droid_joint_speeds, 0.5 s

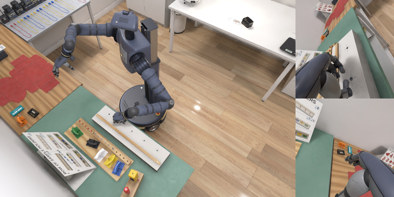R joints 106 12 -74 85 -112 99 -112, 567 17 334, 0 0 -100, 100 0 0, 96, tips 15 -12 123, 21 106 124, 4 106 125, -13 107 122, -28 104 102. L joints -24 45 42 123 83 -81 -52, 370 411 63, 23 8 -97, -61 79 -8, 8, tips 18 -31 106, 18 -64 108, 7 -44 74, -10 -41 65, -21 -39 59. Torso joints 623. Base. Camera 471 1151 1444, -23 -50 -84, -88 47 -3

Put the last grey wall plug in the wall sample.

[0.01, 0.01, 0.01, 0.01, 0.01, 0.01, 0.00, 0.00, 0.000, 0.000, 0.000, 0.000, 0.000, 0.000, 0.000, 0.000, 0.000, 0.000, 0.000, 0.000, 0.000, 0.000, 0.000, 0.02, 0.04, 0.04, 0.02, 0.04, -0.04, 0.06, 0.91, 0.000, 0.000, 0.000, 0.000, 0.000, 0.000, 0.000, 0.000, 0.000, 0.000, 0.002, 0.002, 0.000, 0.000, 0.000, 0.000, 0.000, 0.000, 0.000]
